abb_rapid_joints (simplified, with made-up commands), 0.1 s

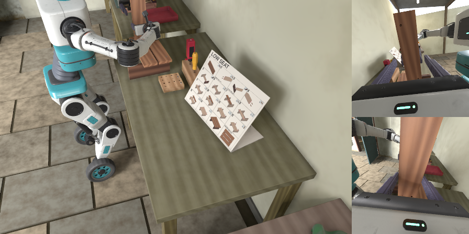R joints 98 64 -107 116 -14 33 -85, 420 -46 267, 8 96 -27, 100 -8 0, 80. L joints 81 59 -91 103 0 50 -100, 429 42 305, -8 -100 0, -100 8 0, 97. Torso joints 332. Base. Camera -66 -1475 998, 32 64 -70, 90 -44 0
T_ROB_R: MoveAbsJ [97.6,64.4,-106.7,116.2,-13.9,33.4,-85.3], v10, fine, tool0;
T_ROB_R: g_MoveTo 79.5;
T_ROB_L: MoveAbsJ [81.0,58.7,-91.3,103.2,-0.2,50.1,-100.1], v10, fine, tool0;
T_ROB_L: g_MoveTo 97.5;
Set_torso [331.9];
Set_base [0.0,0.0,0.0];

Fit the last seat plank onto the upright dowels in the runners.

T_ROB_R: MoveAbsJ [97.5,64.5,-106.6,116.3,-13.8,33.4,-85.5], v20, fine, tool0;
T_ROB_R: g_MoveTo 65.6;
T_ROB_L: MoveAbsJ [80.6,56.5,-90.9,104.2,-0.4,47.0,-99.9], v100, fine, tool0;
Set_base [0.1,0.1,0.0];
